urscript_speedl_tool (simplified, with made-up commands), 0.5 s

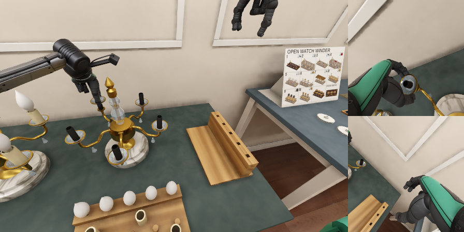R 206 54 445, 0 100 1, -44 -1 90, 66, tips 15 6 124, 24 87 125, 6 87 125, -10 40 66, -21 39 59. L -294 320 469, 0 100 -2, 48 -2 -88, 51, tips 15 -13 124, 24 -78 125, 6 -79 125, -10 -43 56, -22 -41 51. Base. Head -14 32. Camera 520, 2 65 76, 100 -4 0

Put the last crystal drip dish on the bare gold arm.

right: speedl(in_tool([0.000, 0.000, 0.000, 0.00, 0.00, 0.00]), a=5)
right: rq_move(79)
right: set_thumb([0.000, 0.000, 0.000])
right: set_index([0.000, 0.000, 0.000])
right: set_middle([0.000, 0.000, 0.000])
right: set_ring([0.000, 0.000, 0.000])
right: set_little([0.000, 0.000, 0.000])
left: speedl(in_tool([0.001, -0.002, 0.051, 0.01, 0.01, 0.00]), a=5)
left: rq_move(160)
left: set_thumb([0.000, 0.000, 0.000])
left: set_index([0.000, 0.000, 0.000])
left: set_middle([0.000, 0.000, 0.000])
left: set_ring([0.000, 0.000, 0.000])
left: set_little([0.000, 0.000, 0.000])
set_base([0.000, 0.000, 0.000])
set_head([0.00, 0.00])
